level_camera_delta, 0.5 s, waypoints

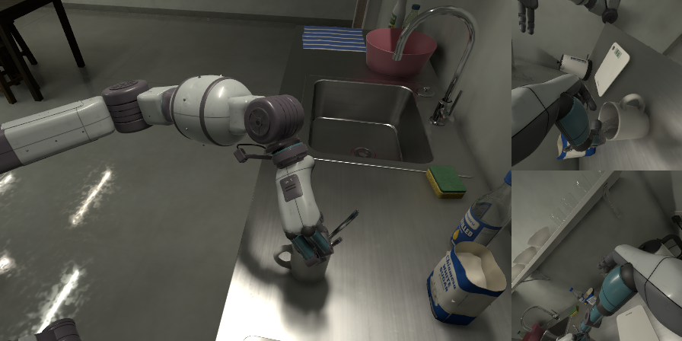R -1 269 41, 50 24 83, 86 -3 -51, 119, tips 21 -14 152, 30 130 154, 6 130 155. L 126 523 355, 54 84 -8, 7 5 100, 13, tips 24 -34 133, 26 -81 135, 9 -55 92. Camera 637, 0 68 73, 100 0 0

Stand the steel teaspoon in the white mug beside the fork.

L487475501500500500499t500500500i500500500m500500499
